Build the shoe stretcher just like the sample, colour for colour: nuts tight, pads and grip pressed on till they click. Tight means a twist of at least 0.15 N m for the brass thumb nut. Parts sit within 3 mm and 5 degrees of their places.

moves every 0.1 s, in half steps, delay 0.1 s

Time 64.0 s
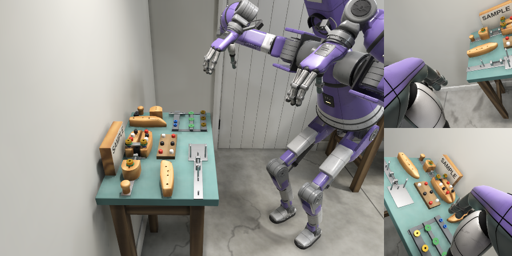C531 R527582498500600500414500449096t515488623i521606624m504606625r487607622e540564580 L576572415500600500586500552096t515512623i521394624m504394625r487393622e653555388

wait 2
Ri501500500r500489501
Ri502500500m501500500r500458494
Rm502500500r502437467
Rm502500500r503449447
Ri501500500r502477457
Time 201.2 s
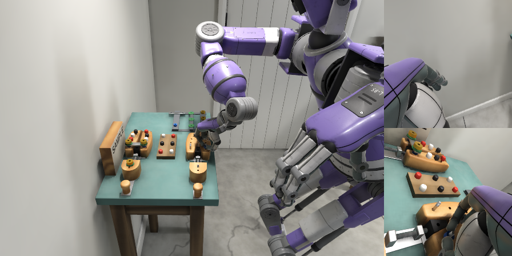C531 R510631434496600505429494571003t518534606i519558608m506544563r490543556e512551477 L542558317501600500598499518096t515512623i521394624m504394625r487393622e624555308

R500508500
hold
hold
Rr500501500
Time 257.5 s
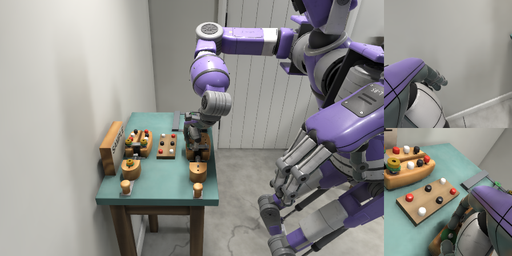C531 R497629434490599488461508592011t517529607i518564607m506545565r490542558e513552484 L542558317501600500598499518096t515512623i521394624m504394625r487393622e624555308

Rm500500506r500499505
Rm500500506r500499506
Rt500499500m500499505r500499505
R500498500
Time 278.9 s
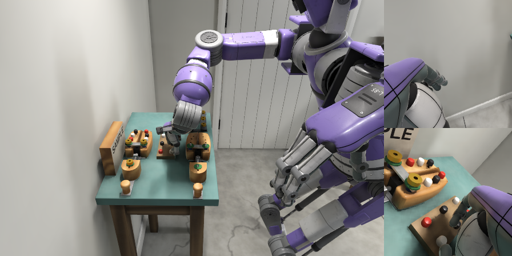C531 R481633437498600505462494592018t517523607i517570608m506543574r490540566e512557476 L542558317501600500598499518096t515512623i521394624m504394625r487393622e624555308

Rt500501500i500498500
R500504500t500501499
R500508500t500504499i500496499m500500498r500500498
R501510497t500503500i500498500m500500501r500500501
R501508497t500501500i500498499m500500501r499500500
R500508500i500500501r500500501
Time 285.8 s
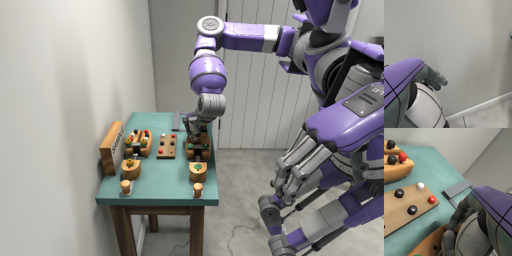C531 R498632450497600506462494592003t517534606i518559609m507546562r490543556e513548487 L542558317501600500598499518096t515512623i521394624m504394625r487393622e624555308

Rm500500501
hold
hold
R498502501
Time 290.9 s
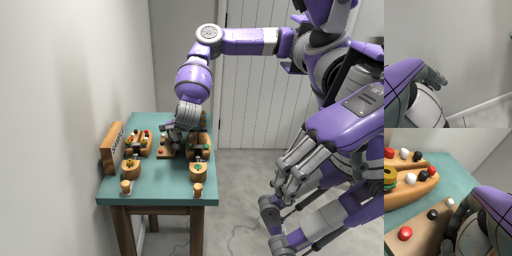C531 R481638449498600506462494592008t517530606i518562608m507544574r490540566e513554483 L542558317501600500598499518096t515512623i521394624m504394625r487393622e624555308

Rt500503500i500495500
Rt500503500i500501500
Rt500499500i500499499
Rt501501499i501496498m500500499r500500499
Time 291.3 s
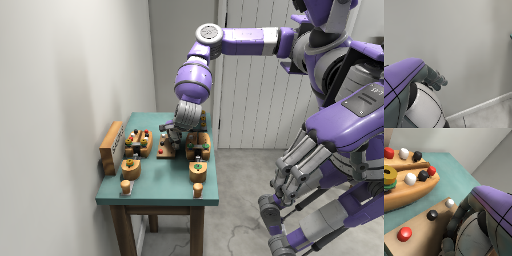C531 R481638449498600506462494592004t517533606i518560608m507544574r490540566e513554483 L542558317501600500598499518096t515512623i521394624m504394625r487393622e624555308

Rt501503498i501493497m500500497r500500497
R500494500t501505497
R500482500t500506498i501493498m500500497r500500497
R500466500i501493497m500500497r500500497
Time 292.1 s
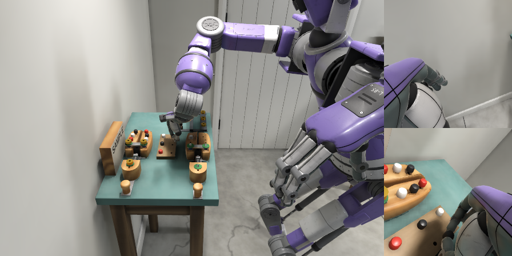C531 R485628449497600506462494592003t518533606i518558608m507544567r490540560e513545486 L542558317501600500598499518096t515512623i521394624m504394625r487393622e624555308

R595486504
R593492504t500505497m500500497r500501498
R584498504e500494500
R564508502m500501498r500501499e498494490
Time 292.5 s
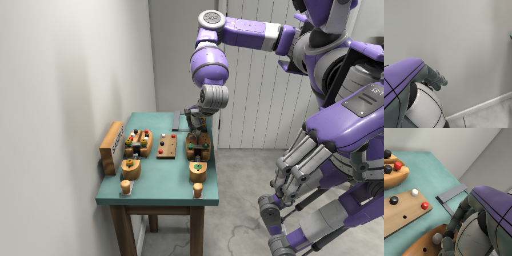C531 R504625450497600505462494592003t518533606i518558608m507544564r490541557e514543488 L542558317501600500598499518096t515512623i521394624m504394625r487393622e624555308

R537522500e496506486
R513524499e497514488
R502514499
hold
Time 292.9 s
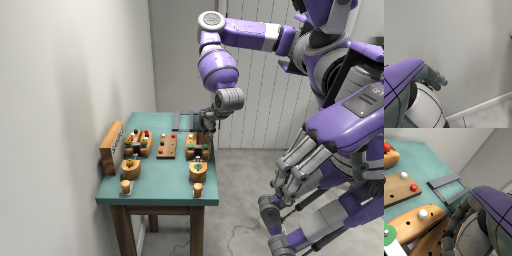C531 R511628450497600506462494592003t518533606i518558608m507545563r490542556e514545486 L542558317501600500598499518096t515512623i521394624m504394625r487393622e624554308

hold
R500500500
R500502500
R500506500
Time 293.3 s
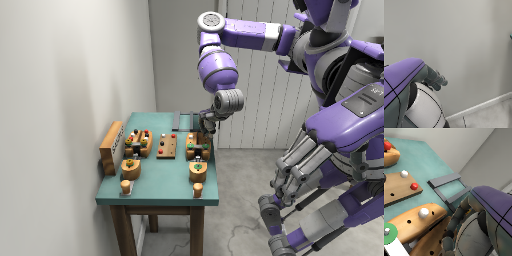C531 R511629450498600506462494592003t518533606i518558608m507545563r490542556e513545486 L542558317501600500598499518096t515512623i521394624m504394625r487393622e624554308

R500510500
R500510500
R500508500
hold
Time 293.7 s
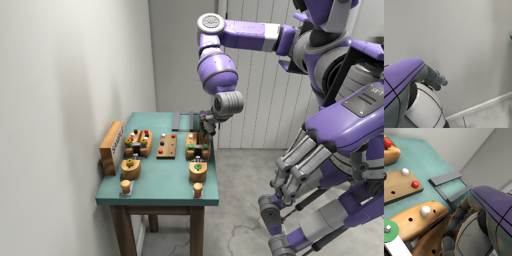C531 R511630450498600506462494592003t518533606i518559608m507545563r490542556e513546485 L542558317501600500598499518096t515512623i521394624m504394625r487393622e624554308

hold
hold
Rt501510495i503488493m500500501
Rt502517491i504482489
R500504500t502519488i503480486
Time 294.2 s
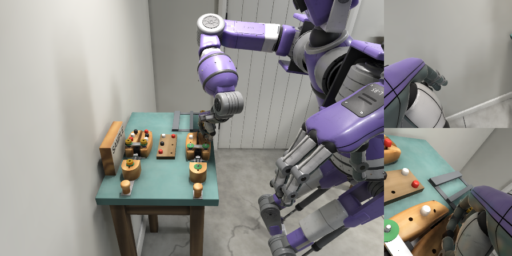C531 R511630450498600506462494592003t517534606i521558608m507545564r490542556e513546485 L542558317501600500598499518096t515512623i521394624m504394625r487393622e624554308

Rt503520488i502479486r500501500
R500506500m500500499
R501508502r500501499
R503512501
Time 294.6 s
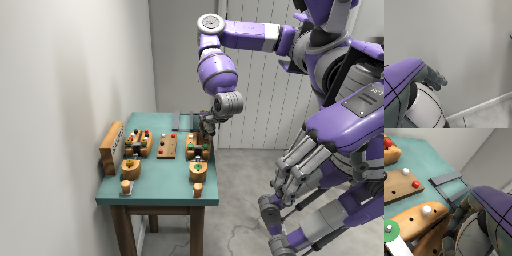C531 R511631450497600506462494592003t517534606i518559608m507545563r490543556e513546485 L542558317501600500598499518096t515512623i521394624m504394625r487393622e624554308

R503516501
R501518502
R501520502
hold
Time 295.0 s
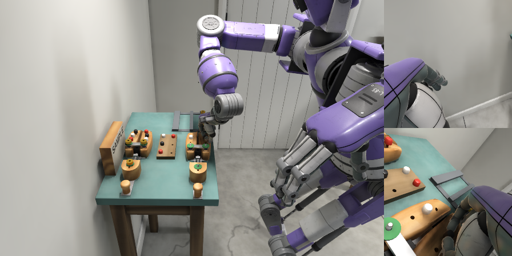C531 R511632450497600506462494592003t517534606i518559608m507545563r490543556e513547485 L542558317501600500598499518096t515512623i521394624m504394625r487393622e624554308

R503510501
R501506502
R501502502
R503500501
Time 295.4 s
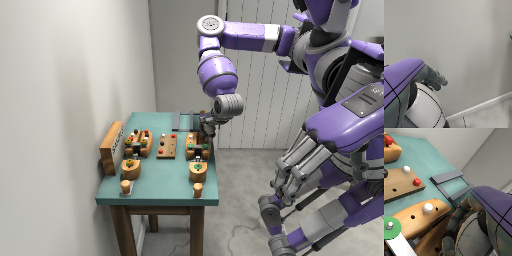C531 R511632450497600506462494592003t517534606i518559608m507545563r490543556e513547485 L542558317501600500598499518096t515512623i521394624m504394625r487393622e624554308

hold
R500500500
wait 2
Rt501511494i502488493
Rt500500499i500499500
Rt500499500i500501500
Rt500498500i500502500
Rt500497501i500502500
Rt500497501i500503500
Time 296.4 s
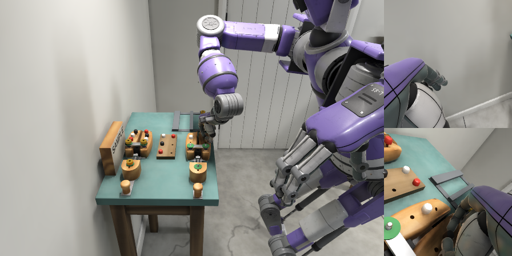C531 R511632450498600506462494592006t517531607i518560609m507545563r490543556e513547485 L542558317501600500598499518096t515512623i521394624m504394625r487393622e624554308

Rt500492500i499510499m500499504r500498504
Rt500490501i499510499m500499506r500497506
Rt499489501i499506499m500500506r500498507
Rt499492500m500500506r500499506
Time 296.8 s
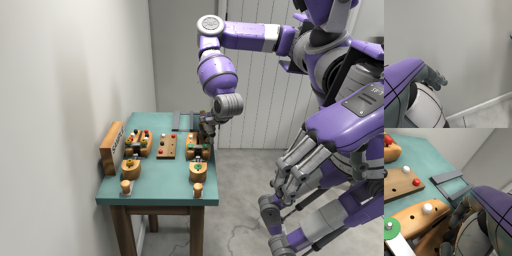C531 R511632450498600506462494592019t517523607i517570608m507544568r490541561e513547485 L542558317501600500598499518096t515512623i521394624m504394625r487393622e624554308

R500494500m500500505r500500504
R502482499m500499504r500500503
R501472513500494500500t500503500
R498474538499486498500t500506500
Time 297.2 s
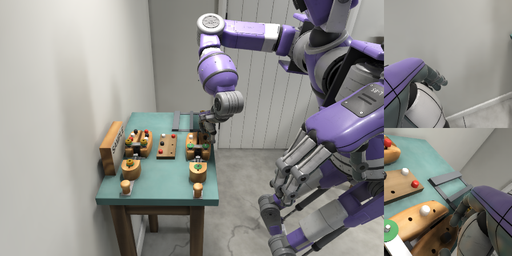C531 R511628451498600506461494592023t516518607i517570608m507543574r490541566e514545487 L542558317501600500598499518096t515512623i521394624m504394625r487393622e624554308

R497486566499476498500
R498502588499468498500
R498510598497464497500
R499514596497464497500e560506627
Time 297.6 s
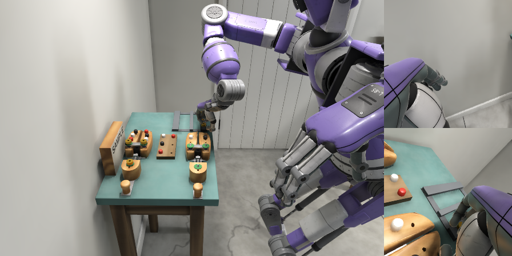C531 R510628468499600504442496581018t516524606i517570608m507543574r490541566e520540506 L542558317501600500598499518096t515512623i521394624m504394625r487393622e624554308

R500514598498464496500e583530645
R499514600499464498500e613544650 Le497502499
R499514600497464499500e639546641
R500516598497464499500e663550625
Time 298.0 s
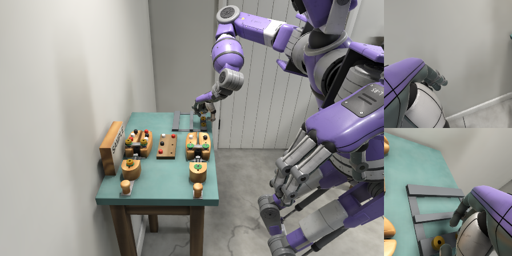C531 R510631488500600502422499563018t516524606i517570608m507543574r490541566e542547537 L542558317501600500598499517096t515512623i521394624m504394625r487393622e624555308

R502514597498464501500e676550599
R500512587498468501500e659542563
R499510574498474501500e628530535
R499508555498482501500e588518517
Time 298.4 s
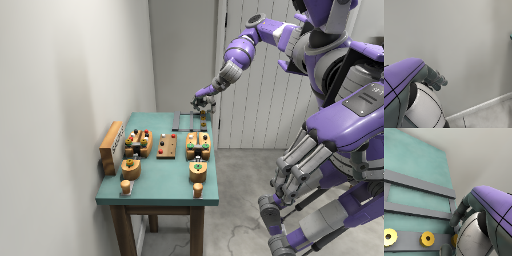C531 R510633507501600500410500543018t516524606i517570608m507543574r490541566e575556552 L542558317501600500598499517096t515512623i521394624m504394625r487393622e624555308

R499504533500490500500
R499502513500496500500
hold
hold
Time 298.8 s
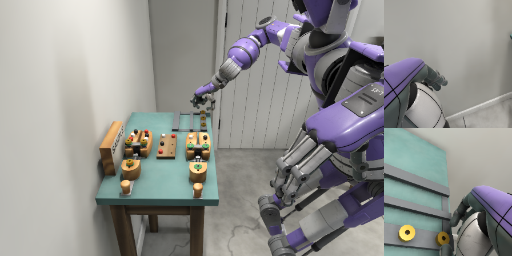C531 R510634511500600500408500538018t516524606i517570608m507543574r490541566e581557553 L542558317501600500598499518096t515512623i521394624m504394625r487393622e624555308

hold
R500502500
R500506500
R500510500
R500512500
R500512500
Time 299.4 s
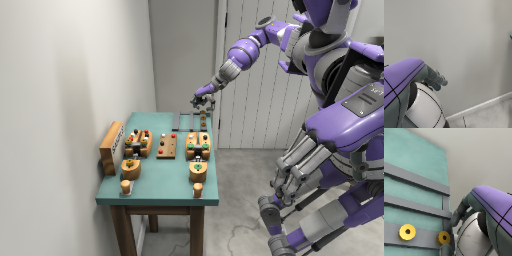C531 R510635511500600500408500538018t516524606i517570608m507543574r490541566e580557553 L542558317501600500598499518096t515512623i521394624m504394625r487393622e624555308

R500512500
R500510500
R500510500
R500508500
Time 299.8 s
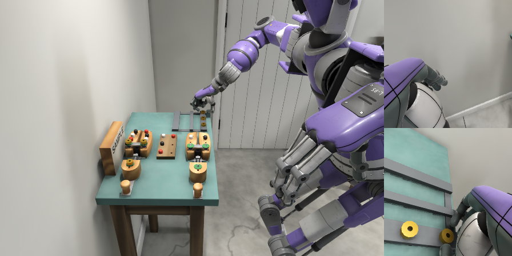C531 R510638511500600500408500538018t516524606i517570608m507543574r490541566e579557552 L542558317501600500598499518096t515512623i521394624m504394625r487393622e624555308

hold
R500502500
hold
hold
Rt501503500i501495500
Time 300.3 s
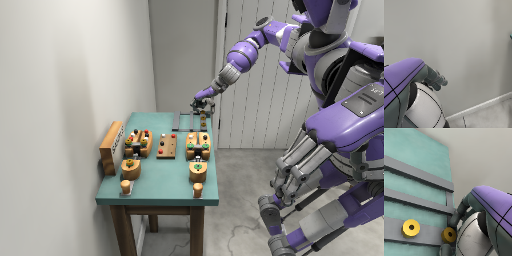C531 R510639511500600500408500538018t516524606i517570608m507543574r490541566e579557552 L542558317501600500598499518096t515512623i521394624m504394625r487393622e624555308

hold
Ri501495500
Rt500503500i500495500
Ri500495500
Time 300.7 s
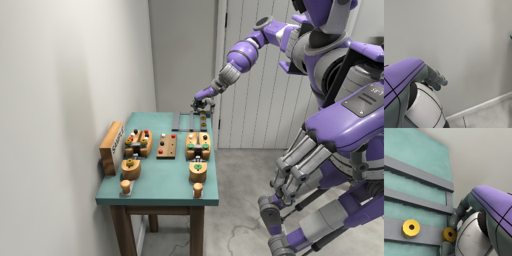C531 R510639511500600500408500538011t517527607i518564608m507543574r490541566e579557552 L542558317501600500598499518096t515512623i521394624m504394625r487393622e624555308

Rt500503500i500495500
Rt500503500i500495500
Rt500500499i500499499
Rt501502498i501497498m500500499r500500499
Rt501505498i501495497m500500497r500500497
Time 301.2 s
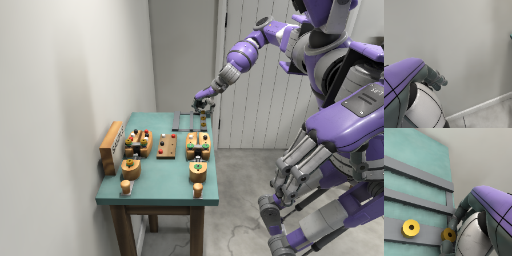C531 R510639511500600500408500538008t517529607i518560608m507543574r490541566e579557552 L542558317501600500598499518096t515512623i521394624m504394625r487393622e624555308

R499492498t501505498
R498476496t500506498i501493497m500500497r500500497
R495470478500490500500m500500497r500500497
R490476446500476500500m500500497
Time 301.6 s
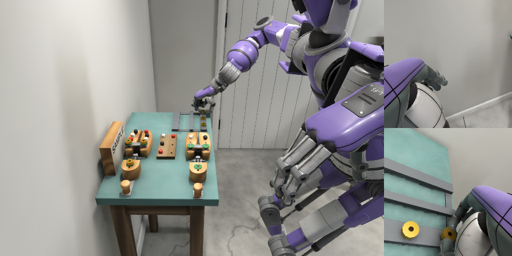C531 R510636510500600500407500538006t518531606i518560608m507543570r490541562e579557553 L542558317501600500598499518096t515512623i521394624m504394625r487393622e624555308

R485482417500466500500m500500497r500500497
R483484403500460500500e437502485
R483484399498458501500m500500497r500501497e434500482
R483484397498456501500
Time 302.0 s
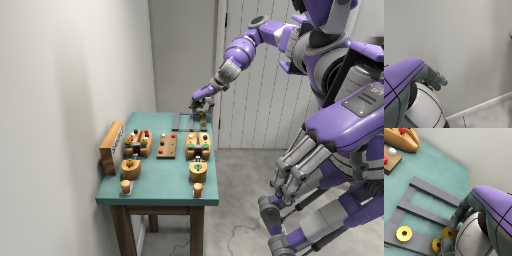C531 R507632493500600500401500513005t518531606i518561608m507543567r490541559e567557550 L542558317501600500598499518096t515512623i521394624m504394625r487393622e624555308

R480484396500456500500
R482484395500458500500m500501498r500501498
R483484397498458501500e420486455
R481484397498458501500
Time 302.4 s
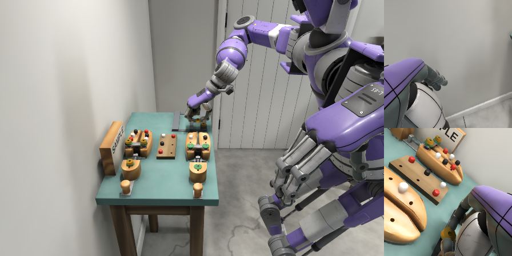C531 R503628470500600500402500481006t518532606i518561608m507544564r490542557e549555541 L542558317501600500598499518096t515512623i521394624m504394625r487393622e624555308

R482484399500458500500
R483484397500456500500
R482484401498458501500e436480436
R484486409498462501500e445474441
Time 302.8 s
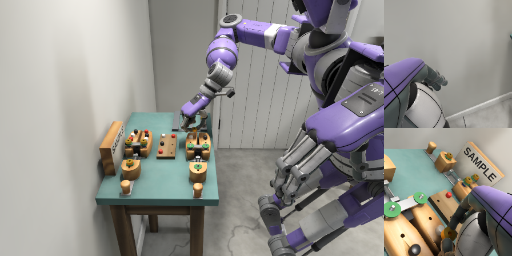C531 R499625448500600501413500451006t518532606i518561608m507544563r490542556e533551529 L542558317501600500598499518096t515512623i521394624m504394625r487393622e624555308

R486492426498470501500e457482449
R491504454499480498500e474502463
R494506476498490501500e488508481
R499506492498496501500
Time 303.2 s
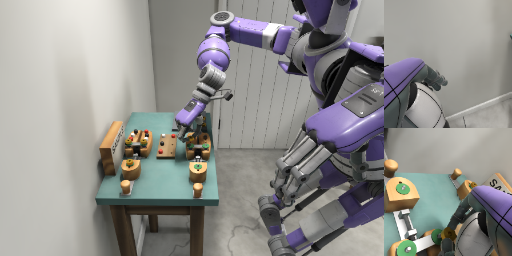C531 R496624435500600500424501435006t518532606i518561608m507544563r490542556e527549520 L542558317501600500598499518096t515512623i521394624m504394625r487393622e624555308

hold
hold
hold
R500502500
R501504502
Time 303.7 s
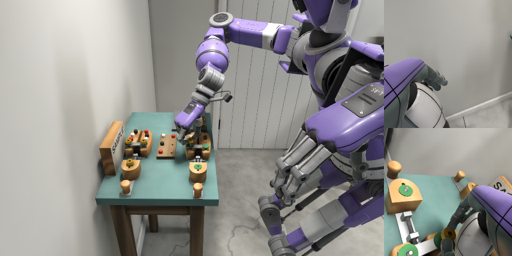C531 R496625434500600500425500434006t518532606i518561608m507544563r490542556e527550520 L542558317501600500598499518096t515512623i521394624m504394625r487393622e624555308

R501508502
R501508502
R500508500
R500508500
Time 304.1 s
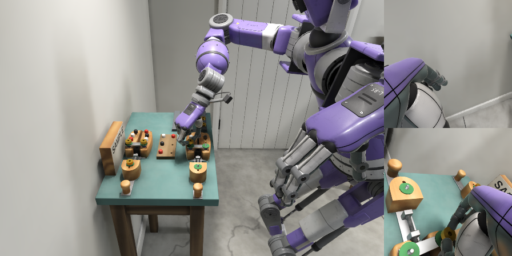C531 R496626434500600500425500434006t518532606i518561608m507544563r490542556e527551520 L542558317501600500598499518096t515512623i521394624m504394625r487393622e624555308

R502506499
hold
hold
R502500499500512500500t499505497i502490495m500501500r500501500
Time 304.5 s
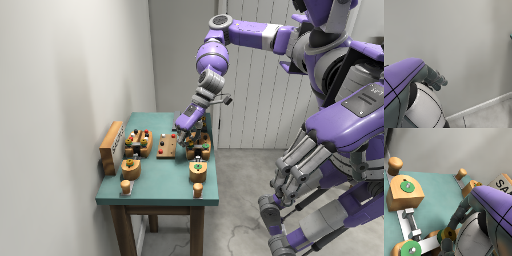C531 R497627434500600500424500434006t518532606i518561608m507544563r490542556e527551520 L542558317501600500598499518096t515512623i521394624m504394625r487393622e624555308

R502500499500528500500t500508496i503488493
R504502498500548500500
R504502498500566500500e476522464
R504500498502588499500t502508496i500488494m500500499
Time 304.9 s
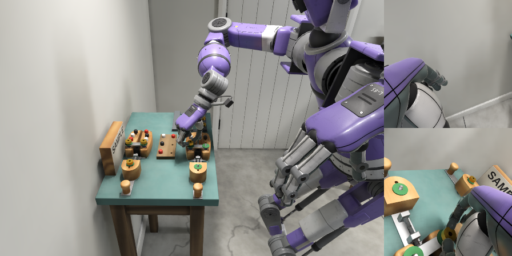C531 R497627434500600500410500456006t516532606i521560607m507545563r490543556e524556516 L542558317501600500598499518096t515512623i521394624m504394625r487393622e624555308

R504500498502602499500
R502500499500610500500
R502502499500612500500e466526399
R504502498502610499500e468486392
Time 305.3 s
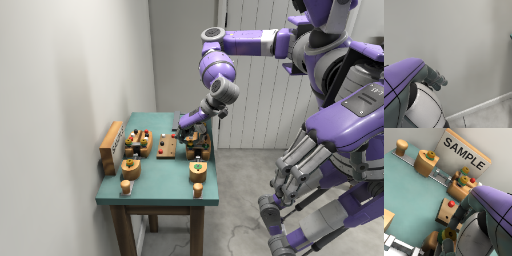C531 R497627435501600498404501529006t516532607i518560608m507545562r490543556e516562499 L542558317501600500598499518096t515512623i521394624m504394625r487393622e624555308

R503500497504612500500e471456391
R501500497504612500500e482446399
R501500497502614499500e491458417
R499500498502610499500e497476436
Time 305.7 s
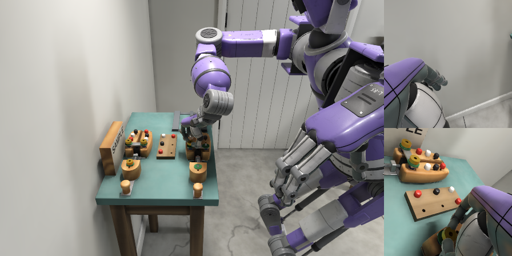C531 R498627434500600500455500590006t517532606i518560608m507545562r490543556e512553479 L542558317501600500598499518096t515512623i521394624m504394625r487393622e624555308

R499500498502612499500e499496457
R499500498500614500500e500498470
R499500498500612500500
R499500498500612500500
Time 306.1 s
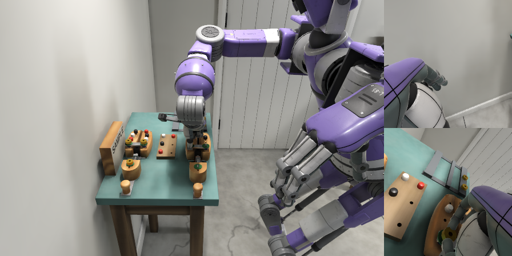C531 R498627434499600500534500594006t517532606i518560608m507545562r490543556e512553473 L542558317501600500598499518096t515512623i521394624m504394625r487393622e624555308

R498500501499614498500
R497500499499610498500e502514536
R499500498500606500500
R500500500500568500500
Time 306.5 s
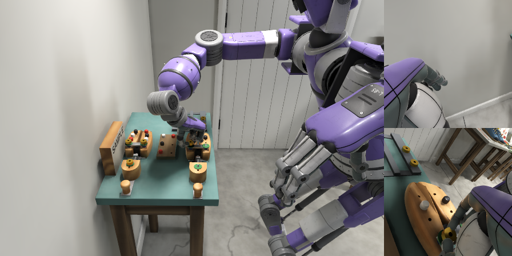C531 R498627433500600501592500539006t517532607i518560608m507545562r490543556e512557479 L542558317501600500598499518096t515512623i521394624m504394625r487393622e624555308

hold
R500500500
hold
Rt501507497i501491496
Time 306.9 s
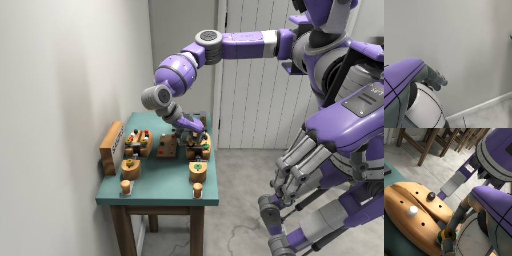C531 R498627433500600501598500521006t517532607i518560608m507545562r490543556e513558481 L542558317501600500598499518096t515512623i521394624m504394625r487393622e624555308

R500500500498498501500t500502499i500497499
R500498500498494501500t500499500i500501500
R500500500500486500500t500498500
R500500500500476500500t500498499i500501499
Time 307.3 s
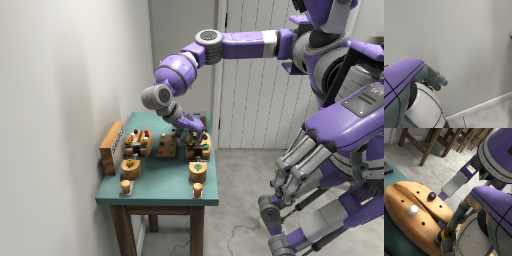C531 R498627433500600500597500526008t517530607i518562608m507545562r490543556e513557480 L542558317501600500598499518096t515512623i521394624m504394625r487393622e624555308

R500500500500454500500t500498499i500502499
R502500499500430500500t499496500i499504500
R503500501500410500500
R503500503500398500500t500499500i500503500m500500501r500499501
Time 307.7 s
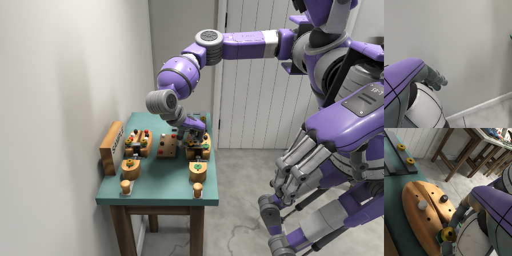C531 R498627433500600499574500567014t516526607i517565608m507545562r490543556e512556475 L542558317501600500598499518096t515512623i521394624m504394625r487393622e624555308

R502500504501394502500m500499505r500498505
R499498503501392502500m500498507r500497506e501462491
R499500503500394500500m500498508r500498507
R499500503500392500500m499500506r500499505
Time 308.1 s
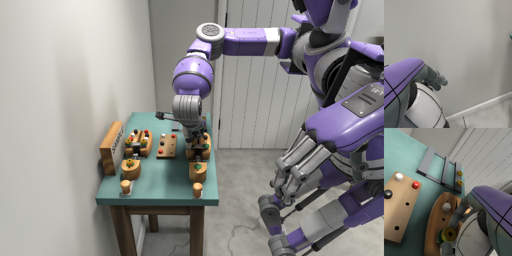C531 R498627434500600500504500600013t517527606i518567608m507543569r490540562e512549473 L542558317501600500598499518096t515512623i521394624m504394625r487393622e624555308

R500500504500390500500m499500504r500500504
R500498504500392500500m500501503
R499500503500392500500e505482554
R496500502500392500500m500500501
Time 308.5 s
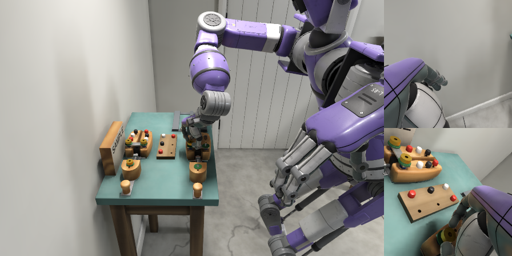C531 R498627435500600500431500572014t517527606i518567608m506544574r490540566e513543481 L542558317501600500598499518096t515512623i521394624m504394625r487393622e624555308

R496500502500392500500
R496498502498392501500
R496500500498392501500
R496500500500392500500e533498603
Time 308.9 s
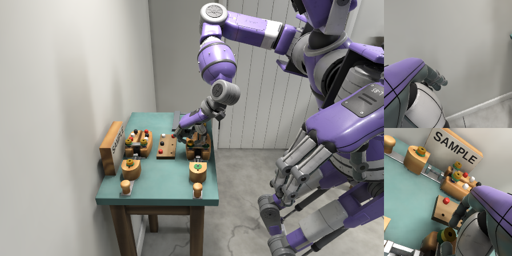C531 R497627435500600500400500501013t517527606i518567608m506543574r490540566e517538497 L542558317501600500598499518096t515512623i521394624m504394625r487393622e623555308

R497500499499392498500e540530616
R496500500497396499500e543540601
R494502500497400499500
R497502497497404499500
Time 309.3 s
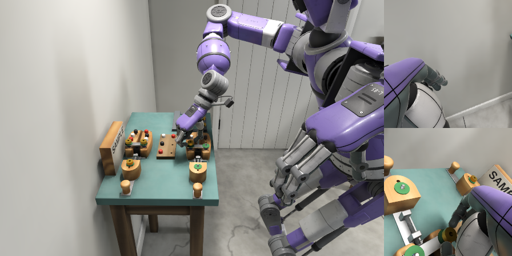C531 R497628435501600502428502431013t517527606i518567608m506543574r490540566e524541515 L542558317501600500598499517096t515512623i521394624m504394625r487393622e624555308

R494496496496430502500
R493496499496470502500
hold
hold
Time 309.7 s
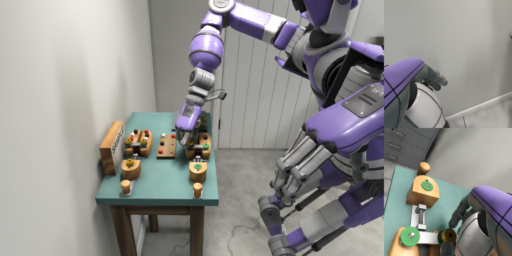C531 R497627434499600500453500412013t517527606i518567608m506543574r490540566e524532511 L542558317501600500598499518096t515512623i521394624m504394625r487393622e624555308

hold
hold
Rt501503500i500497500
Rt501505500i500495500e501510508
R500500500499502498500
